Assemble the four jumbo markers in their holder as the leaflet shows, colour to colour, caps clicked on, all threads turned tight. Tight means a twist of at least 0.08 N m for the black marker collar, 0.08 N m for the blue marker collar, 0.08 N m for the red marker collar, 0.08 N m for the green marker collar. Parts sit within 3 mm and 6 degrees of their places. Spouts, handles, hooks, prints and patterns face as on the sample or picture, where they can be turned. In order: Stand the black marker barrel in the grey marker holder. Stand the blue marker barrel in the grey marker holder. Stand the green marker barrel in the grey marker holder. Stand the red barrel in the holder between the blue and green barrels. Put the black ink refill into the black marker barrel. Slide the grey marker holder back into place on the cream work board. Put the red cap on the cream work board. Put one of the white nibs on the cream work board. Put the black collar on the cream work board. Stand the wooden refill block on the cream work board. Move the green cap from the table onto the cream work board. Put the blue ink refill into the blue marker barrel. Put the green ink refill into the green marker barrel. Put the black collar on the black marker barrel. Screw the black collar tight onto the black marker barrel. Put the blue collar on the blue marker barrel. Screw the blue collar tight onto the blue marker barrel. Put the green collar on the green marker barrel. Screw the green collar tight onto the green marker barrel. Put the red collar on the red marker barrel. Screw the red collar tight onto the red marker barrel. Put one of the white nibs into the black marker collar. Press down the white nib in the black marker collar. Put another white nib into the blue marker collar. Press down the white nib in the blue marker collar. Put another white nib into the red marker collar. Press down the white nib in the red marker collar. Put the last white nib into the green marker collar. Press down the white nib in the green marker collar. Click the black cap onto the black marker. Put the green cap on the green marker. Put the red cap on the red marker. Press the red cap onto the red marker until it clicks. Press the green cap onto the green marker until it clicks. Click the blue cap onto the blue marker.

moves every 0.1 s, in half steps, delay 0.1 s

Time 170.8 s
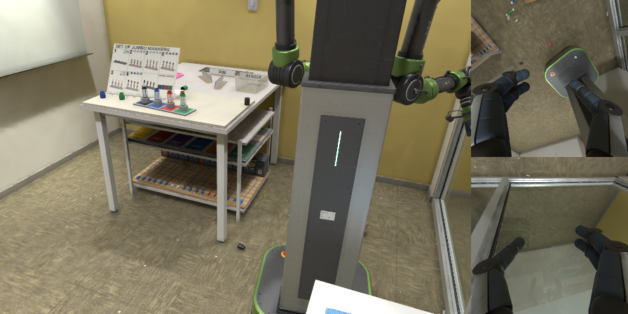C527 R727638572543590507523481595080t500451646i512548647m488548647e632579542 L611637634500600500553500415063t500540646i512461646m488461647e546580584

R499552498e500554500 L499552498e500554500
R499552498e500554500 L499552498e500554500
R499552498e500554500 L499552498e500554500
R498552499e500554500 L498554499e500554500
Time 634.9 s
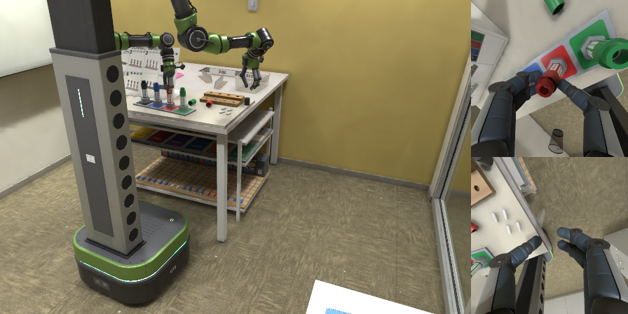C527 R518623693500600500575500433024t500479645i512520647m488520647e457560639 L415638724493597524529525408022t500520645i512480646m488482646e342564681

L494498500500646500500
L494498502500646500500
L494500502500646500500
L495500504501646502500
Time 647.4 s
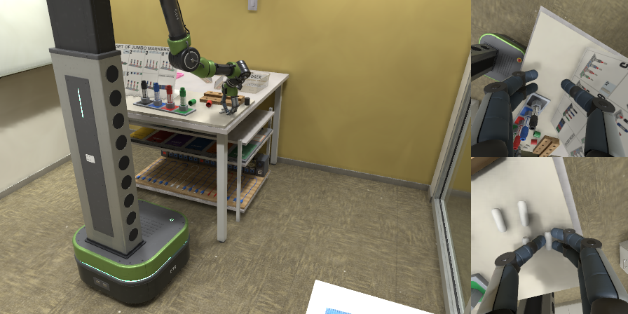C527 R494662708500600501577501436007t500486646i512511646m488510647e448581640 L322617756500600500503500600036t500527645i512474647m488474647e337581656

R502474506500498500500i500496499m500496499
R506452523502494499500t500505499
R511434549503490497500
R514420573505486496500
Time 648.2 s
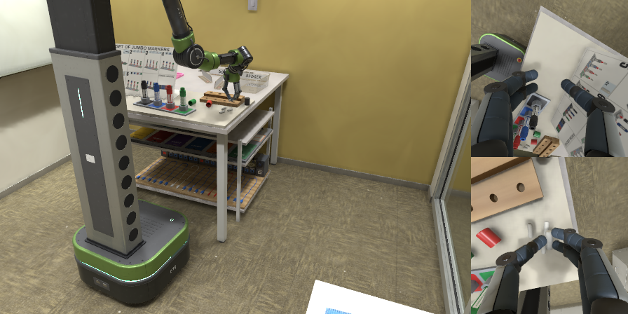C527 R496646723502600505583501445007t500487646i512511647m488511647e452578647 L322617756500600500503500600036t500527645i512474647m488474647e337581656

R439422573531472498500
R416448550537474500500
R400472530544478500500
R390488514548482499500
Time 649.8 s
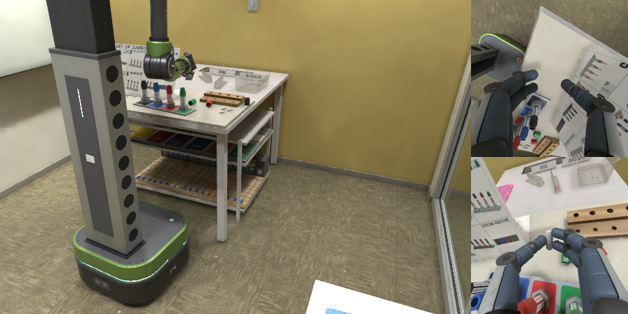C527 R434625742518551584595514471007t500487646i512511647m488511647e429581606 L322617756500600500503500600036t500527645i512474647m488474647e337581656

R369488515533514470500
R360490512531512471500
R355490507527510472500
R350492498526510474500
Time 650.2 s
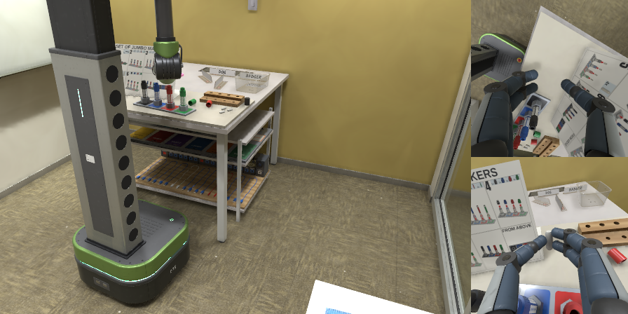C527 R414623745533530590593504465007t500487646i512511647m488511647e436582610 L322617756500600500503500600036t500527645i512474647m488474647e337581656

R350496489522510475500
R357504479520510474500i500495498m500495498
R368512474517512470500
R398522474512512470500
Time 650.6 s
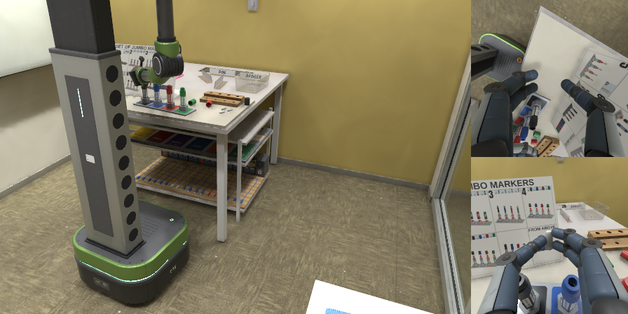C527 R390622745541512590591495459007t500487646i512511647m488511647e432583624 L322617756500600500503500600036t500527645i512474647m488474647e337581656

R433528481508512475500
R468526488503510482500
hold
hold
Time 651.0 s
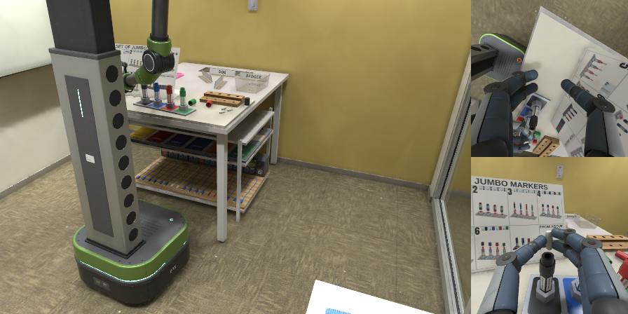C527 R376626742548500588586484452007t500487646i512511646m488511647e422582634 L322617756500600500503500600036t500527645i512474647m488474647e337581656

hold
hold
R501500498
R501500498501500502500
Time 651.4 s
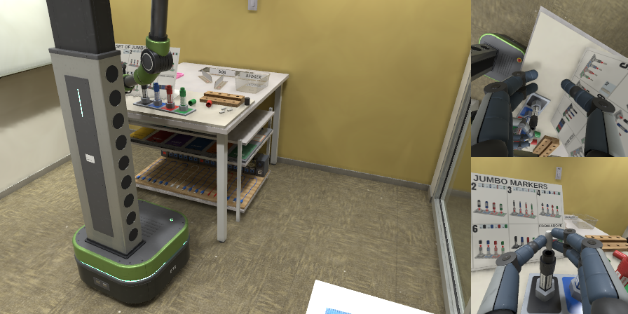C527 R376627742549500587586482451007t500487646i512511646m488511647e420582635 L322617756500600500503500600036t500527645i512474647m488474647e337581656

R503502497508500512500
R503506497512500522500
R503506497512500522500
R501506498
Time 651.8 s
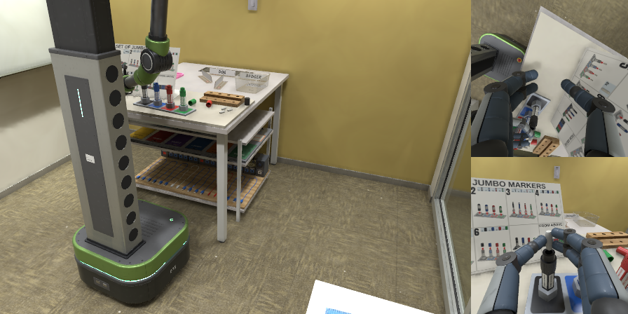C527 R377627742550500587586490451007t500487646i512511646m488511647e420582635 L322617756500600500503500600036t500527645i512474647m488474647e337581656

R501506498
R499506498
R499506498
R499506498
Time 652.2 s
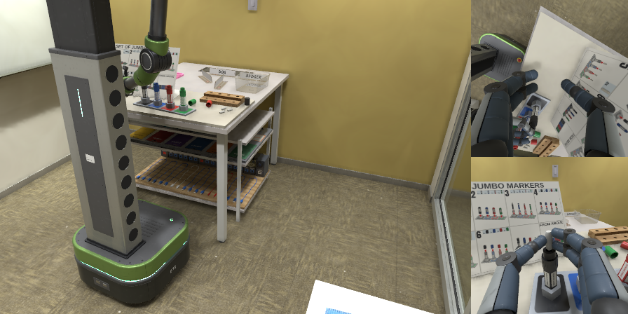C527 R377629742549500587587495451007t500487646i512511646m488511647e419582636 L322617756500600500503500600036t500527645i512474647m488474647e337581656

R501506498
R501506498
hold
Rt500504499
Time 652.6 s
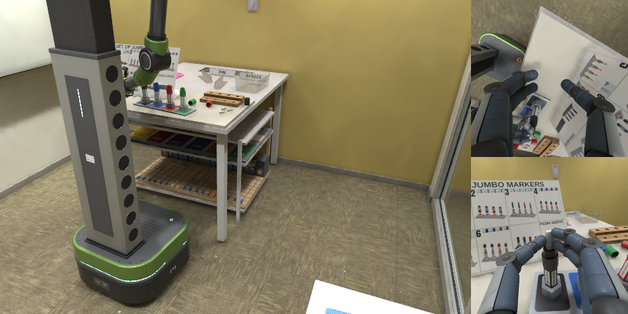C527 R376630742549499587587495451007t500487646i512511646m488511647e418582637 L322617756500600500503500600036t500527645i512474647m488474647e337581656

hold
Rt500505498i500495498
hold
hold
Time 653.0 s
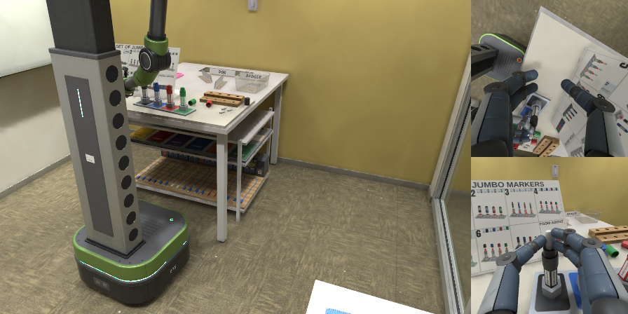C527 R376630742549499587587495451007t500487646i512511646m488511647e418582637 L322617756500600500503500600036t500527645i512474647m488474647e337581656

Rt500502499i500498499m500497499
Rt500500501i500500501m500499500
Rt500498500i500502500m500502500
Rt500497500i500503500m500503500
Rt500496500i500504500m500504500
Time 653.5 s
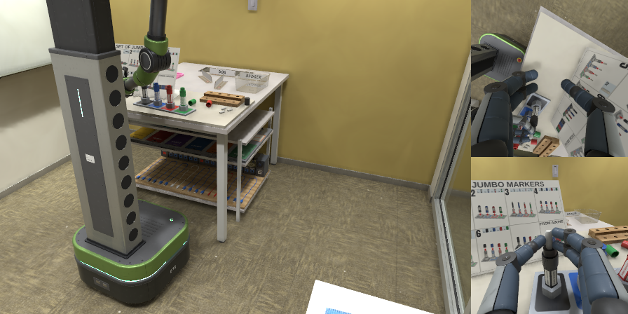C527 R376630742549499587587495451009t500486646i512512647m488512647e418582637 L322617756500600500503500600036t500527645i512474647m488474647e337581656

Rt500493500i500508500m500509500
Ri500506500m500510500
Rm500509499
Rt500499499m500503499
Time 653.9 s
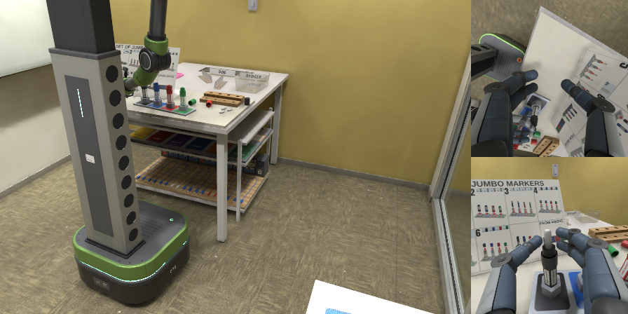C527 R377630742549500587587495451023t500479646i512519647m488520647e418582637 L322617756500600500503500600036t500527645i512474647m488474647e337581656

hold
Rm500498500
hold
R501496498
R499496496
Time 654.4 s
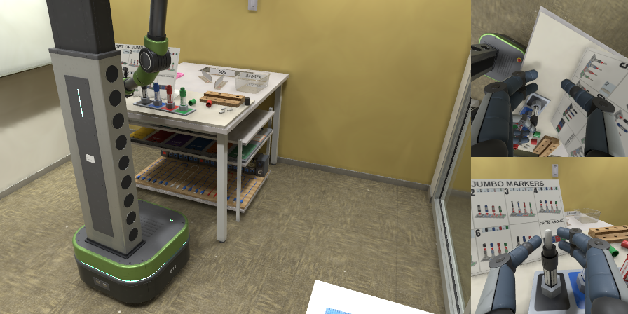C527 R377630742549500587587495451024t500479645i512520647m488521646e418582637 L322617756500600500503500600036t500527645i512474647m488474647e337581656

R498494492
R494490485
R493480481
R490468478
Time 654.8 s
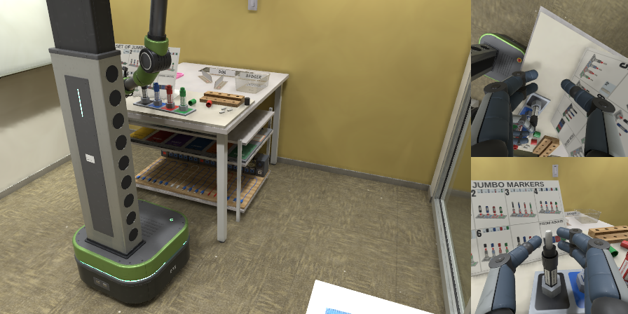C527 R376629741549500587587495451024t500479645i512520647m488520646e419582636 L322617756500600500503500600036t500527645i512474647m488474647e337581656

R490466480
hold
hold
hold
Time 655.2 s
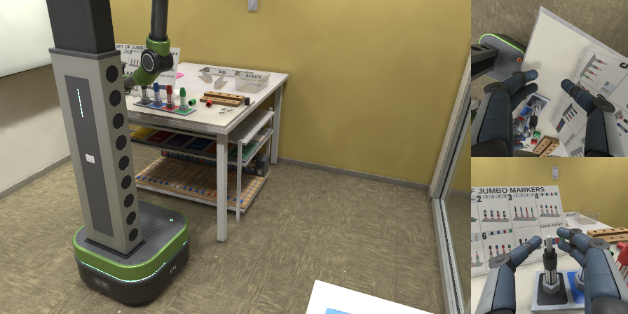C527 R375625738549500587587495451024t500479645i512520647m488520646e421582633 L322617756500600500503500600036t500527645i512474647m488474647e337581656

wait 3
R501498498
R503498497
hold
hold
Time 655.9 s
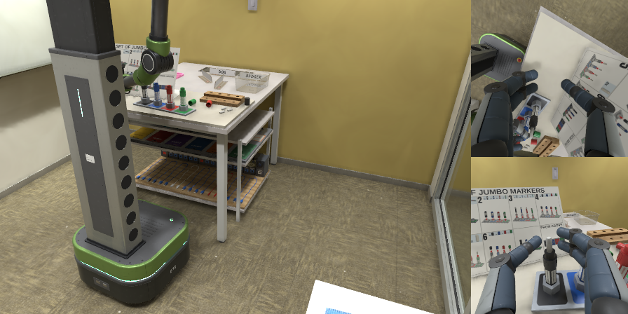C527 R375624738549500587587495451024t500479645i512520647m488520646e421582633 L322617756500600500503500600036t500527645i512474647m488474647e337581656

hold
R521484523504504507500t500502500i500498500m500498500 L507492496500508500500t500497501i500505500m500505500
R540468549508508514500t500503499i500498499 L515484494500516500500t500496501i500506500m500506500
R561452570510512520500t500502500i500499500 L537476490500526500500
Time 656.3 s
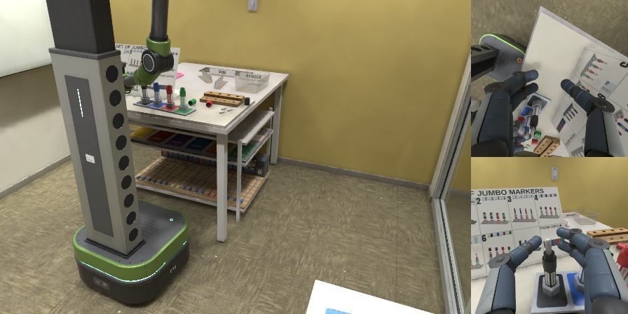C527 R376623740550500586586497450022t500480645i512519646m488519646e422583633 L322617756500600500505500600033t500526645i512476647m488476647e337581656

R572448580510514522500t500502500i500498500 L560472485500534500500t500494500i500505500m500505500
R584446581513514523500t500499501i500501501m500501501 L588470480500542500500t500496499i500503499m500503499
R595446580513514523500t500502500i500498500m500498500 L609470474500546500500t500493497i500506498m500506498
R604448575512514522500t500499500i500501500m500500501 L623476470500548500500t500498500i500501500m500501500
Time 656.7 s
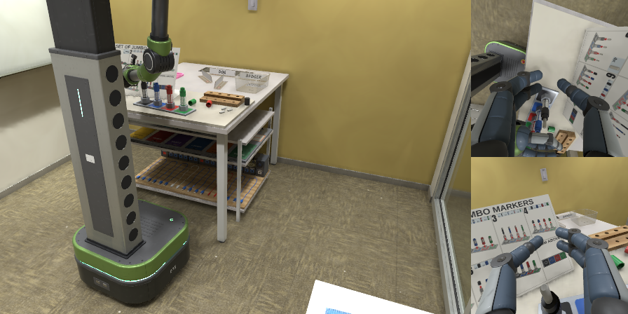C527 R388615753557501582582511443020t500481645i512518647m488519647e422582636 L332613754500600500524500597022t500520645i512481647m488482647e336581654

R613450571510512520500m500499500 L632482468499548498500
R619458563507512519500i500501500 L634488467499548498500
R626462552505510517500 L634494467499548498500
R632470543502510516500 L630504468499548498500
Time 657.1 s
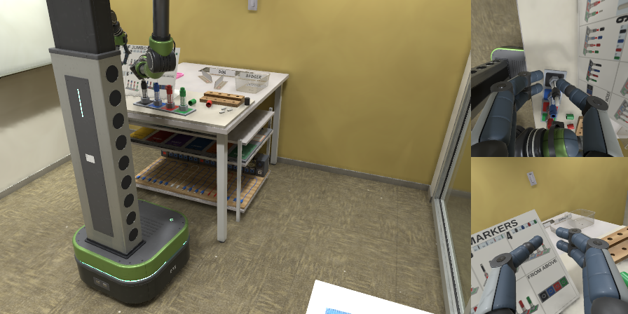C527 R407608764562504578576523439020t500481645i512518647m488518647e424582638 L353610749499600500550500587020t500519646i512482647m488482647e330580652

R635476531498508515500 L623514470499548498500
R638488518496506516500 L605528473499546498500
R640498505492504515500 L582538480499542498500
R640510488486504516500 L552546486499532498500
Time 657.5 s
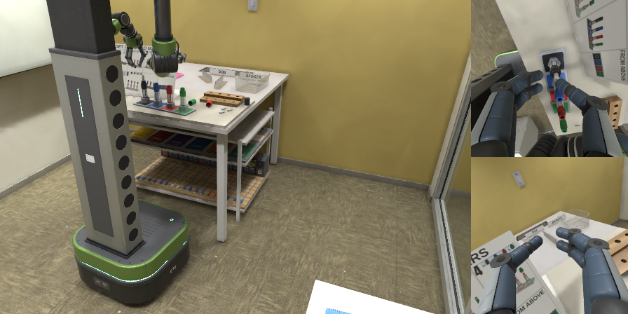C527 R430605769565510575571529435021t500481645i512518647m488518647e428583636 L372613744499600500571500570020t500519646i512482647m488482647e325581656

R636520473482502517500 L528546490499522498500
R625536457476500519500 L511532495
R615550442470496521500
R597562430467492522500 L499506498
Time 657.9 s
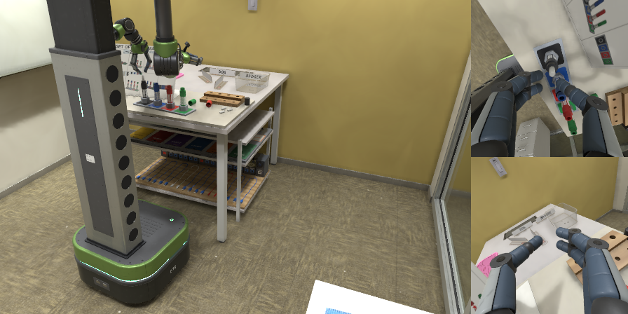C527 R451609765563525573567529432021t500481645i512518647m488518647e431583628 L378619743500600500579500561020t500519646i512482647m488482647e324581657

R578570421465490524500
R554574417464488527500
R535576418464486528500
R520574422465484530500
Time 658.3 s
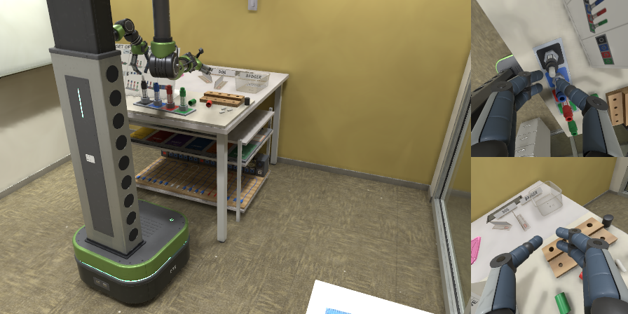C527 R463621752554548570568525431021t500481645i512518647m488518647e431583618 L378620743500600500579500561020t500519646i512482647m488482647e324581657

R509572427465482530500
R501568437465482532500
R499566444465482532500
R505562457468484534500
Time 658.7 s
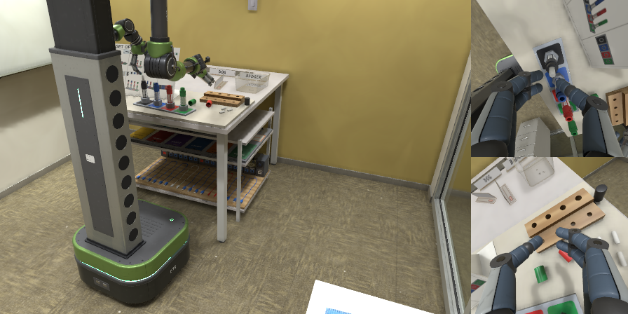C527 R465633741536569563570524433021t500481645i512518647m488518647e428583614 L378620743500600500579500561020t500519646i512482647m488482647e324581657

R514556469468486534500
R531548483465488532500
R549542491463490531500
R571534493459494526500
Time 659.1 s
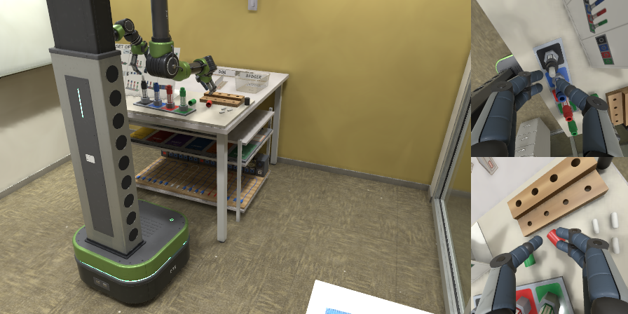C527 R467643736517584551571525434021t500481645i512518647m488518647e429583620 L377620743500600500579500561020t500519646i512482647m488482647e324581657

R587528484456496522500
R588522465452498515500 L499498498
R580518445451498511500
R559518420452496507500
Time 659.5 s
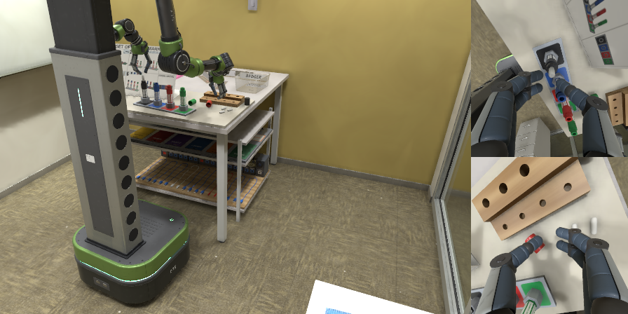C527 R480649732504596529570518431021t500481645i512518647m488518647e438583634 L378620743500600500579500561020t500519646i512482647m488482647e324581657

R539520406455496504500
R516520408464494504500
R504518424471494502500
R497512451482496501500
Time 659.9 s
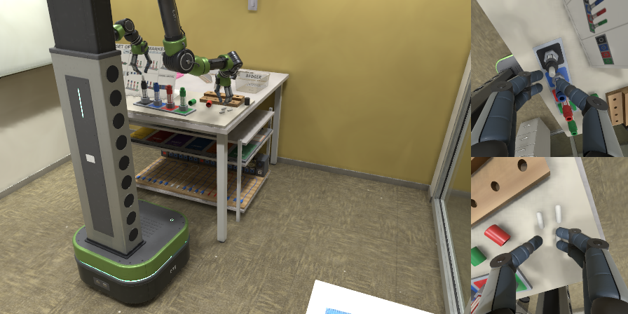C527 R486652717500600506571504430021t500481645i512518647m488518647e442582637 L378620743500600500579500561020t500519646i512482647m488482647e324581657

hold
hold
hold
hold
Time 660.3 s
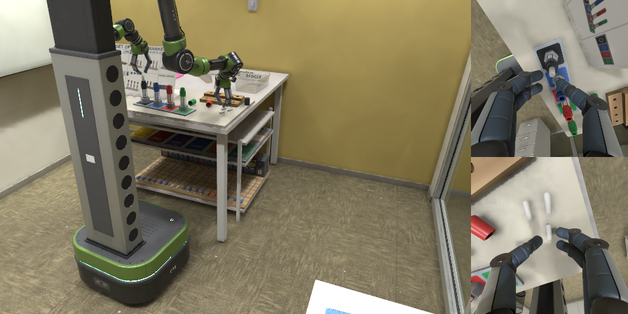C527 R485653713500600500572500431021t500481645i512518647m488518647e442582637 L378620743500600500579500561020t500519646i512482647m488482647e324581657

R499498498
hold
hold
L502500499
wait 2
L499498498
hold
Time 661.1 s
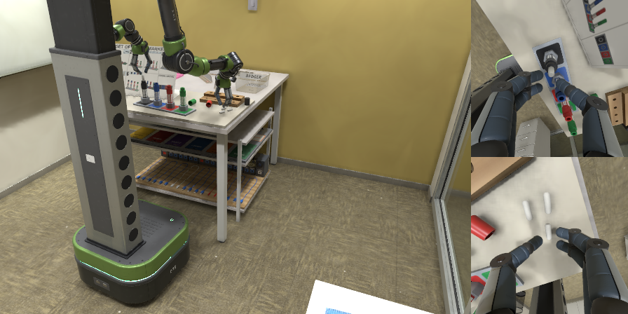C527 R486653712500600500572500431021t500481645i512518647m488518647e442582637 L378620743500600500579500561020t500519646i512482647m488482647e324581658

hold
L483504492
L472508487
L472512487
L481514493
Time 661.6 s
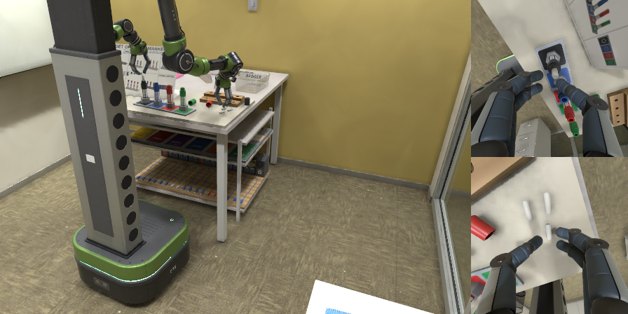C527 R486653713500600500572500431021t500481645i512518647m488518647e442582637 L375621742500600500579500561020t500519646i512482647m488482647e323581656

L491514496
L498516499
L499518498
L499522498t500501500
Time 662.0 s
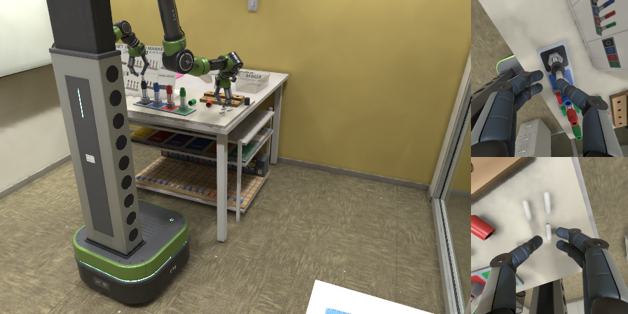C527 R486653712500600500572500431021t500481645i512518647m488518647e442582637 L374623741500600500579500561019t500518645i512482647m488482647e323580654

L497528497
L495534495
L494536493t500502501
L494534493t500503501
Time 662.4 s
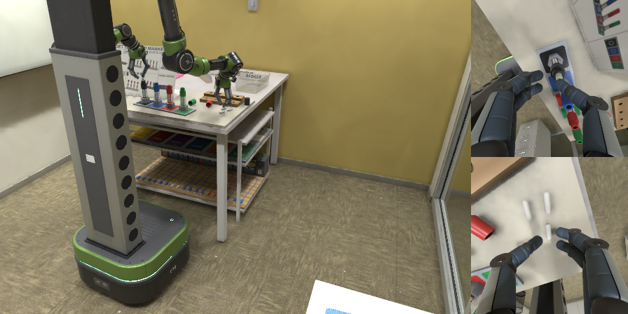C527 R486653712500600500572500431021t500481645i512518647m488518647e442582637 L374626742501600501579499561018t500517644i512482647m488482647e323580653

hold
Lt500506503
L492522494t500507504
L495514495t500507505
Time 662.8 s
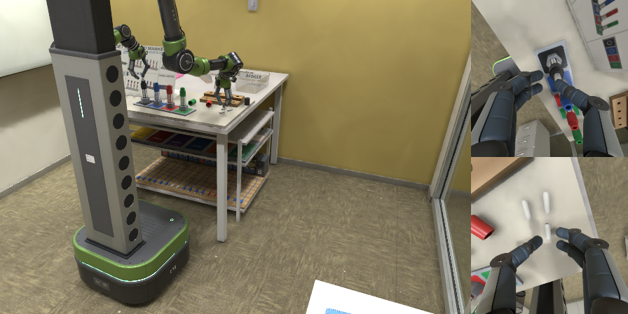C527 R486653712500600500572500431021t500481645i512518647m488518647e442582637 L374626741502600502579497561017t500516643i512482647m488482647e322580652

L495502495t500508505
L495492497
L497480497
L498472499
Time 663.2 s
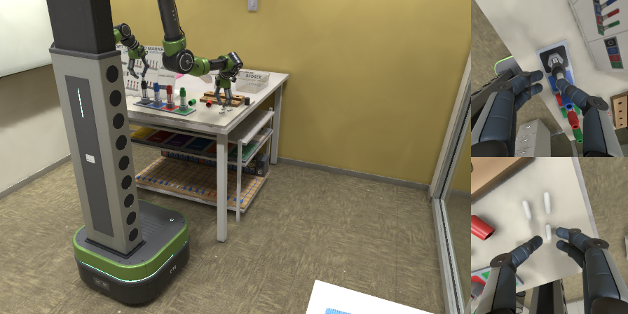C527 R486653712500600500572500431021t500481645i512518647m488518647e442582637 L374625741501600501579499561022t500521647i512482647m488482647e322580652

L499474498t500501500
L499482498t500497499
Lt500496498
Lt500496498
